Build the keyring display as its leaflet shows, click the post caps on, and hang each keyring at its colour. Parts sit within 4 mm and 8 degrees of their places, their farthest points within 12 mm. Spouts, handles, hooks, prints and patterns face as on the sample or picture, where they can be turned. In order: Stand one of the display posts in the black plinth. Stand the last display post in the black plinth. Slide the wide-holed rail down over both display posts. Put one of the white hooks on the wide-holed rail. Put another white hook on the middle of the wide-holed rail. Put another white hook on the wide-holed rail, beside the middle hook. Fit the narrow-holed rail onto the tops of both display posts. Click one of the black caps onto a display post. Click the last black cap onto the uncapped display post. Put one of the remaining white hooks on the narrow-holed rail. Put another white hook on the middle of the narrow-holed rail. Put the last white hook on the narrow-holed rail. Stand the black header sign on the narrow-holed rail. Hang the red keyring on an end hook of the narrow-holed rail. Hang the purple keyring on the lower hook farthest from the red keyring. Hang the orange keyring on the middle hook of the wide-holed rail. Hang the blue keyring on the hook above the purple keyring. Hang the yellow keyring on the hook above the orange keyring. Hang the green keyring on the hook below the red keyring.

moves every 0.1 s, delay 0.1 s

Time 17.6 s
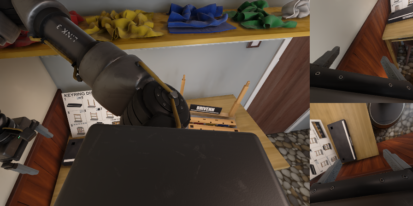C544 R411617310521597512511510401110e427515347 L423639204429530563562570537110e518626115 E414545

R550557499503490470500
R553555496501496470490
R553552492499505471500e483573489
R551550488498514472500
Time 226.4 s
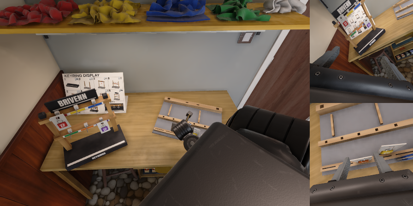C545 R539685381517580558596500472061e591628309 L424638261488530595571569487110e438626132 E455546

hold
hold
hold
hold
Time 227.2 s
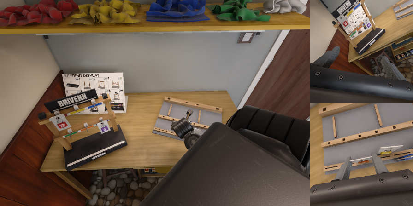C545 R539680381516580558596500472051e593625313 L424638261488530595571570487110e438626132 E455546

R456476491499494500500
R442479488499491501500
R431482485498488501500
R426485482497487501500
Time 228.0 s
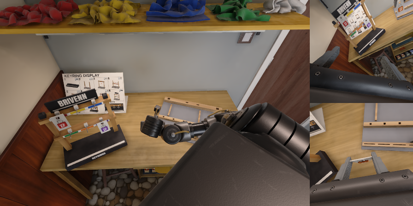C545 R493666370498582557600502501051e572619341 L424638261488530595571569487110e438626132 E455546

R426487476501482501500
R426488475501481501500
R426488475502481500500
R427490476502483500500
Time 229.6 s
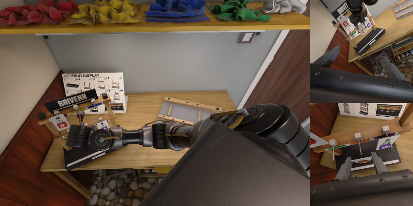C545 R417657353471579554588500547051e509625332 L424638261488530595571569487110e438626132 E455546

R498501505
R496502510499499499500
R495502512
R494502511
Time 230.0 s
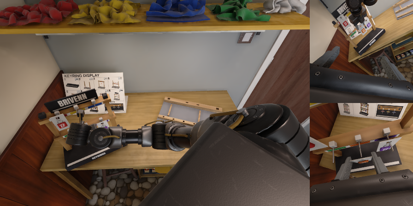C545 R416657356471579554588500547051e509625332 L424638261488530595571570487110e438626132 E455546

R494502511
R494502512
R495502512
R495503510e494500496
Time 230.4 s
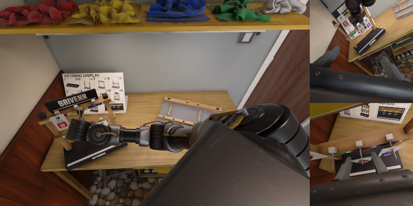C545 R414658360471580553588500547051e507625330 L424638261488530595571569487110e438626132 E455546

R497502506
hold
R500500500
hold
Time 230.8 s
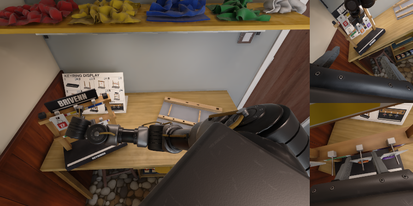C545 R413659362471580553588500548051e506625329 L424638261488530595571569487110e438626132 E455546

hold
R500500501500500500510
hold
hold
hold
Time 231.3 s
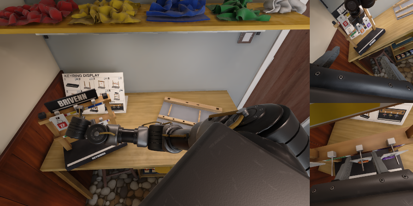C545 R413659362471580553588500548058e506625329 L424638261488530595571569487110e438626132 E455546

hold
hold
R502495497
R504486492
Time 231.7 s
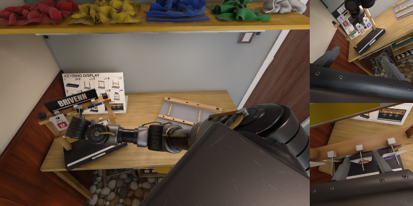C545 R413659362471580553588500548061e505625329 L424638261488530595571569487110e438626132 E455546

R509479488
R515478486
R527485489499501501500
R541495495498502501500
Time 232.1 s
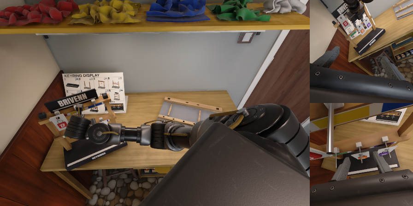C545 R417651358471579553588500548061e508625332 L424638261488530595571569487110e438626132 E455546

R555506502497503503500
R564514506496506505500
R568520509495508507500
R569523510493510508500
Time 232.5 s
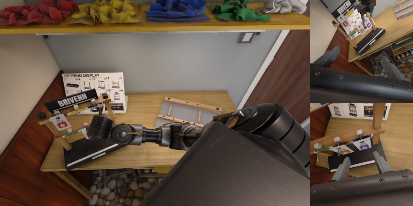C545 R438654358470580551590507543061e526630333 L424638261488530595571569487110e438626132 E455546

R568524511493511508500
R566525512493512508500
R566526514494512507500
R568527515495513505500e517523413
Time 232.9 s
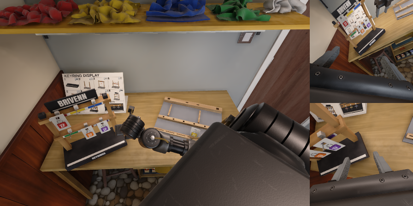C545 R464663363468582548594520528061e550638319 L424638261488530595571569487110e438626132 E455546

R570527514497514502500e510514424
R571526512499514500500e518504445
R572523510502513497500e538496471
R575519507504513495500e559487492
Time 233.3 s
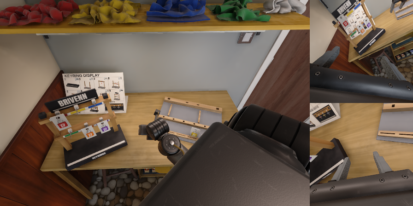C545 R491673368474583550597524510061e556645288 L424638262488530595571569487110e438626132 E455546

R576513502507512493500e572479509
R575507496509511492500e571474514
R574503491510510490500e555476504
R574500487511510490500e537481485
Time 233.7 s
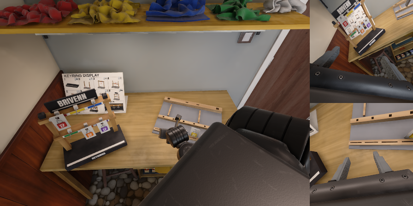C545 R519677368489579560599515498061e579638287 L424638261488530595571570487110e437626132 E455546

R575498485511510489500e530483471
R576496483511510490500e532480466
R574496484510509492500
R568498487508507494500
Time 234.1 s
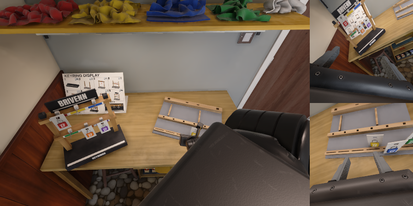C545 R548676363507570571599504486061e595630280 L424638261488530595571569487110e438626132 E455546

R557502493505506496500
R540506500
R523507504501502499500
R510504504
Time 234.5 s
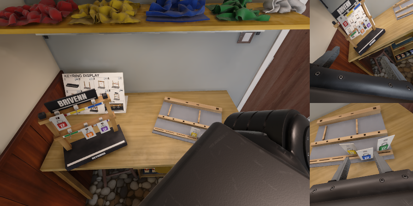C545 R567677361514565575598501480061e609618275 L424638261488530595571570487110e438626132 E455546

hold
R500500500
hold
hold
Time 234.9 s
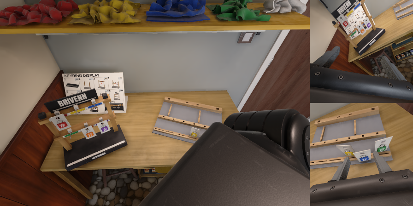C545 R569677361515565575598500480061e611617276 L424638261488530595571569487110e438626132 E455546

hold
hold
R499500500
hold
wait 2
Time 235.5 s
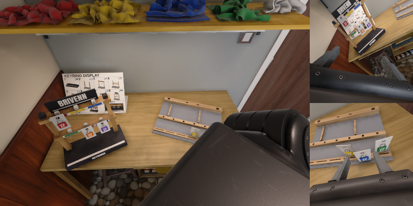C545 R568678361515565575598500480061e611617276 L424638261488530595571569487110e438626132 E455546

R503507507501500500500
R505514514
R506517519
R504515518
R503510511
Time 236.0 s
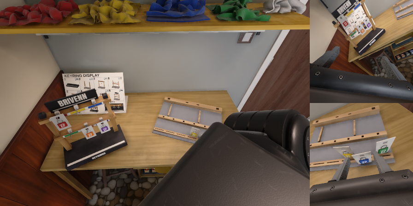C545 R570682365515564575598501480061e611617280 L424638261488530595571569487110e438626132 E455546

R501504504
hold
R500499499500500500488
hold
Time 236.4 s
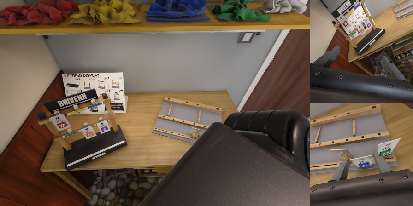C545 R570684368515564575598500480061e611617282 L424638261488530595571569487110e438626132 E455546

hold
hold
hold
hold
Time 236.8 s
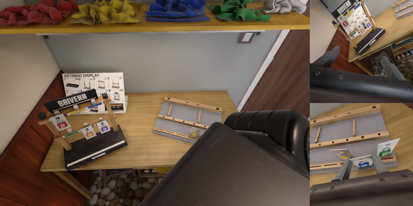C545 R570684368515564575598500480051e611617282 L424638261488530595571569487110e438626132 E455546

R500490500
R499479501
R494465502500499500500
R485459503500496500500
R469455506498493501500
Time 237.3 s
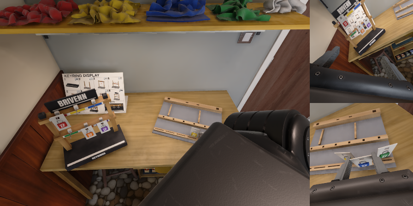C545 R570677368515564575598500480051e612615283 L424638261488530595571570487110e438626132 E455546

R453456510497490502500
R440462512495488503500
R433470511494486503500
R428476508494485504500e466526533
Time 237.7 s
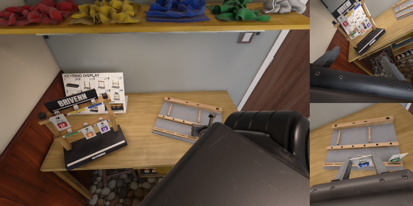C545 R554661371505567574600502492051e609618288 L424638261488530595571570487110e438626132 E455546

R426480504494484505500e467521534
R426482500495484505500e469517531
R426483496496484504500e475505545
R427484492497485503500e480496553
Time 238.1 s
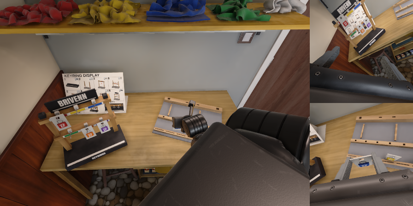C545 R527653373487573567599507512051e596627300 L424638261488530595571569487110e438626132 E455546

R429484489499487503500e478496549
R431485486500489502500e471499543
R433484484502490502500e463501541
R433481482504491500500e453501543
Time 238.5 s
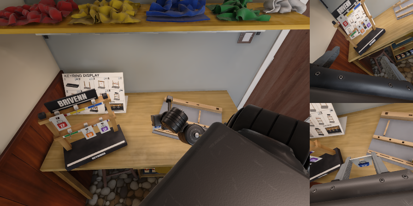C545 R500647370473573562595511529051e587627318 L424638261488530595571570487110e438626132 E455546

R433480481505492500500e440505537
R432477482505493499500e430506530
R432475483506494498500e423506522
R433472484506495498500e420502516
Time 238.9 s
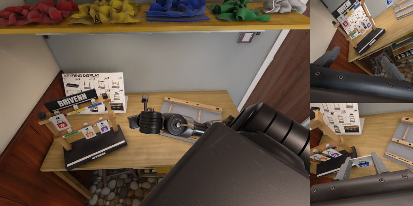C545 R475638364467569564592508539051e565627334 L424638261487530595571570487110e438626132 E455546

R434471486506495498500e421496514
R437472490504496498500e426492509
R441474495503496498500
R454482503
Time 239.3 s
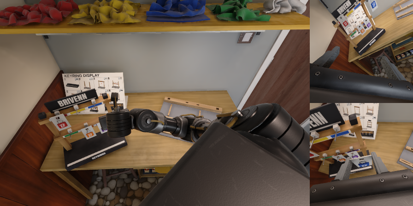C545 R450627359465565568589501545051e535626340 L424638261487530595571569487110e438626132 E455546

R468490510
R483497512
R492499511
R497501507
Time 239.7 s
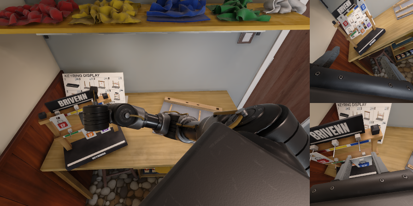C545 R436623361465565568588500547051e521623341 L424639261488530595571569487110e438626132 E455546

hold
hold
hold
hold
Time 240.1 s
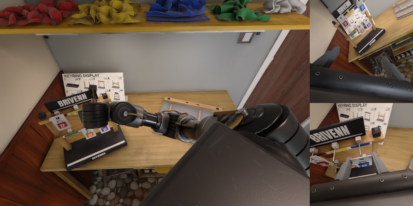C545 R434623363464565568588500547051e521623341 L424639261488530595571569487110e438626132 E455546

hold
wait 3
R498501504501499500500
R496501508501499501500
R495502512
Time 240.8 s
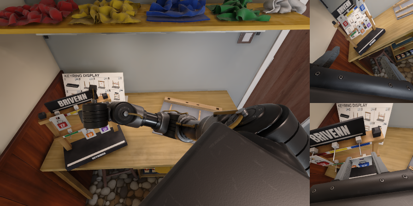C545 R434623363464564568588500547051e521622341 L424639261488530595571569487110e438626132 E455546

R494501512
R494502512
R494502511
R494503511
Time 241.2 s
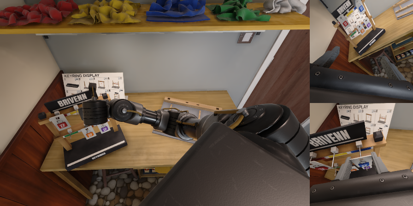C545 R432624368463564568588500548051e521621343 L424638261488530595571570487110e438626132 E455546

R495503510
hold
R499501503
hold
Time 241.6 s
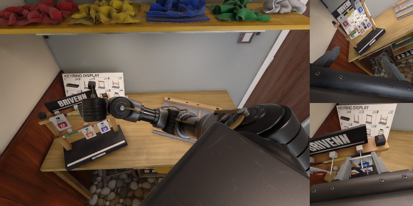C545 R430625371463564568588500547051e520620344 L424639261488530595571569487110e438626132 E455546

R500500500
hold
R500500500500500500510
hold
hold
